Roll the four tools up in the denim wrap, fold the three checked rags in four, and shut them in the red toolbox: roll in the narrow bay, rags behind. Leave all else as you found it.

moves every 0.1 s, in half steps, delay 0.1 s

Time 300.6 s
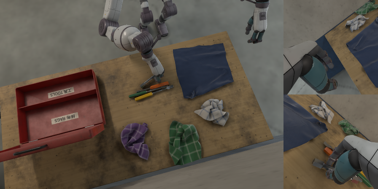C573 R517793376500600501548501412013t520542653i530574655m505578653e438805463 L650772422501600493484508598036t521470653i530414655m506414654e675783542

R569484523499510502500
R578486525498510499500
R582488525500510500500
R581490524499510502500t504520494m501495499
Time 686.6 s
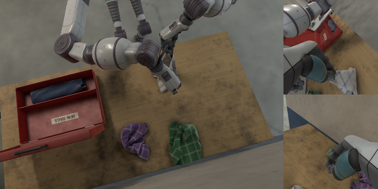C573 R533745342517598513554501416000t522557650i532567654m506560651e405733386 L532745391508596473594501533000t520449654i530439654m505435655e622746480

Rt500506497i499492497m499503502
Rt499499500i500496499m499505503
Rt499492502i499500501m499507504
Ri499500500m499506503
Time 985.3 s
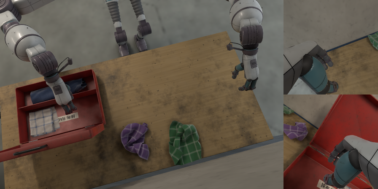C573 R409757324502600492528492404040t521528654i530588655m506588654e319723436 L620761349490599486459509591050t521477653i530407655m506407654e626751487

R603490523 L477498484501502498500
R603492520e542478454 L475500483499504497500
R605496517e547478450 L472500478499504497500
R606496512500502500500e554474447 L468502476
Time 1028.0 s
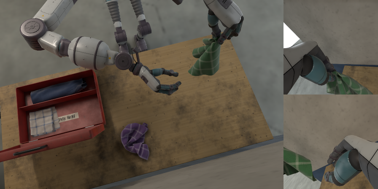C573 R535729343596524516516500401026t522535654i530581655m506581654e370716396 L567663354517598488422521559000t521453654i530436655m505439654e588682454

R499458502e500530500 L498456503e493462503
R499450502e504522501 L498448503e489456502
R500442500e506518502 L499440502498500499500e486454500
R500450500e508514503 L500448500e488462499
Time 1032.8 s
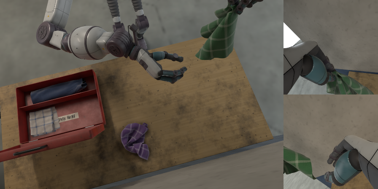C573 R535690343596524516516500401026t522535654i530581655m506581654e383728401 L567623354517598488422521559000t521453654i530436655m505439654e580647454

hold
R503502499501500498500
R503504499501500496500 L502502501500498500500
R507506500500502493500 L504504501500494500500e501494506
R509508501501502488500 L507508500500492500500e503486509
R513512502503502485500 L506508502500490500500e504484512
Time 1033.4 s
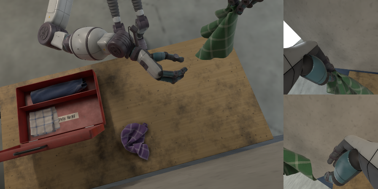C573 R536690343597521515516499401026t522535654i530581655m506581654e383730402 L567624354517598488420521557000t521453654i530436655m505439654e580647454

R514514500503504482500 L506508502500490500500e504484512
R518516503501504481500 L506508502500488500500e500484510
R516516501500504483500 L509510501500488500500e500482510
R516516501501504484500 L507510500500488500500e501484513
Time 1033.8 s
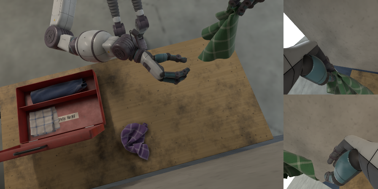C573 R539693343599509513513499401026t522535654i530581655m506581654e387739404 L569625354518598489416521550000t521453654i530436655m505439654e581644456

R517514500503504482500 L507510500500490500500e501482513
R517516500503504482500 L506508502500490500500e499482512
R516514501503504482500 L508510503500490500500e500484510
R511510502 Le500490507
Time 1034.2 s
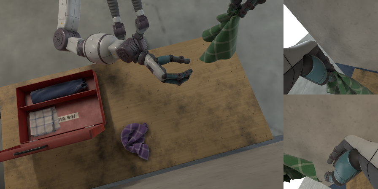C573 R542695343599497511511499401026t522535654i530581655m506581654e393750408 L570628355519598491413521544000t521452654i530436655m505439654e581640458

R503504502501502496500
L500500500500498500500
hold
hold
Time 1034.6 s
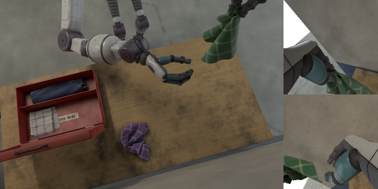C573 R543695343599494510510499400026t522535654i530581655m506581654e397755410 L571628355519598491412521542000t521452654i530436655m505439654e580639459

hold
hold
hold
hold
hold
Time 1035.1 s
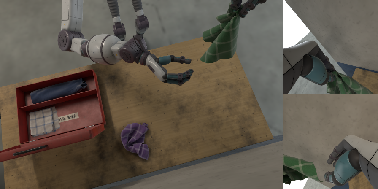C573 R543696343599494510510499400026t522535654i530581655m506581654e397756410 L571628355519598491412521542000t521452654i530436655m505439654e580639459

hold
hold
hold
hold
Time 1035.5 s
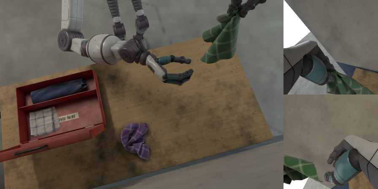C573 R543696343599494510510499400026t522535654i530581655m506581654e397756410 L571628355519598491412521542000t521452654i530436655m505439654e580639459

hold
hold
hold
hold
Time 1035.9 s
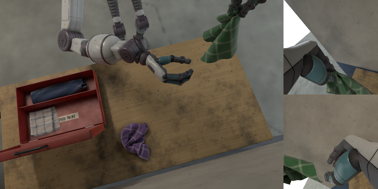C573 R543696343599494510510499400026t522535654i530581655m506581654e397756410 L571628355519598491412521542000t521452654i530436655m505439654e580639459

hold
hold
hold
hold
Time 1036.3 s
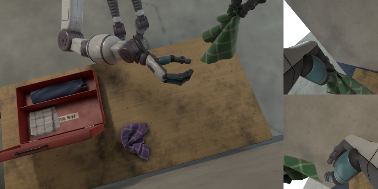C573 R543696343599494510510499400026t522535654i530581655m506581654e397756410 L571628355519598491412521542000t521452654i530436655m505439654e580639459

hold
hold
hold
hold
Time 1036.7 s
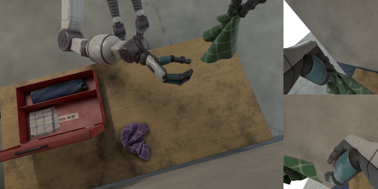C573 R543696343599494510510499400026t522535654i530581655m506581654e396756410 L571628355519598491412521542000t521452654i530436655m505439654e580639459

hold
hold
hold
hold
hold
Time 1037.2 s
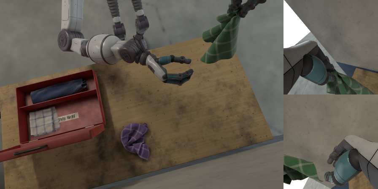C573 R543696343599494510510499400026t522535654i530581655m506581654e396756410 L571628355519598491412521542000t521452654i530436655m505439654e580639459

R503502499499500497500
R503504499499500494500 L502502501500498500500
R507508500500502493500 L504506501500496500500e501492506
R512510501501502488500 L506508499500492500500e498490506
R516512501501502484500 L506508499500490500500e495486507
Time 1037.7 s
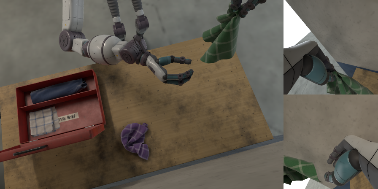C573 R543696343599491509509499400026t522535654i530581655m506581654e398758411 L571629355519598492411521541000t521452654i530436655m505439654e580638459

R517518500503504482500 L507510500500490500500e497488508
R517518500503504482500 L507510500500490500500e496484509
R517518500503504482500 L509512501499488502500e495486507
R516512501501504484500 L507510500499490502500e495488507
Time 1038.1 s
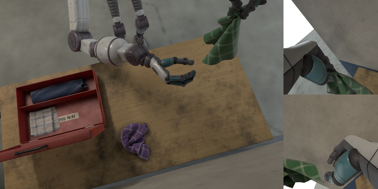C573 R547699343598480507507500400026t522535654i530581655m506581654e407768417 L573631355520598493408521534000t521452654i530436655m505439654e580636461

R513512502500504486500 L506508502498492499500m502510495e498490506
R510510500500502490500 L504506501500494500500e496492502
R507506500500502493500 L502502501500496500500
hold
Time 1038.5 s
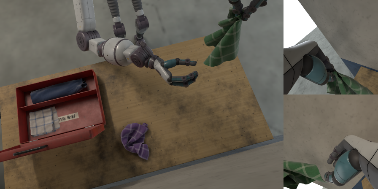C573 R549701343595470505505499400026t522535654i530581655m506581654e416776424 L574633355520598494406521528000t521453654i530436655m506438655e579633462

hold
hold
hold
hold
